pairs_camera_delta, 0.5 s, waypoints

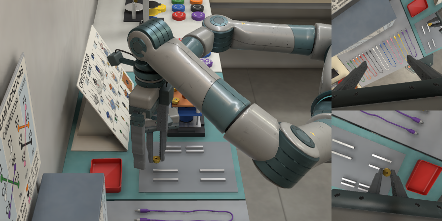R -30 145 1726, -1 82 57, -97 12 -20, 25. L -32 74 1222, -1 82 58, 34 -54 77, 128. Base. Camera 1979, 1 -82 -58

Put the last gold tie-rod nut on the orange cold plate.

R: position x=+68 y=-190 z=+47 rotation rx=+0.3 ry=-20.7 rz=-15.4 grip=-11 | L: position x=+0 y=+0 z=+0 rotation rx=+0.0 ry=+0.0 rz=+0.1 | base forward=+0 left=+0 turn_left=+0.0
